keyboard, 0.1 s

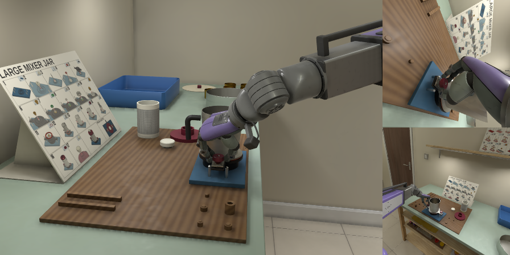R 71 330 839, 17 86 49, -95 0 32, 24, tips 14 28 121, 24 68 123, 6 66 123, -8 30 72, -16 30 61. Base. Camera 406, 1 30 95, 100 -2 0

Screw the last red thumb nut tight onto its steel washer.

> d1 q11 thumb 0 -2 1
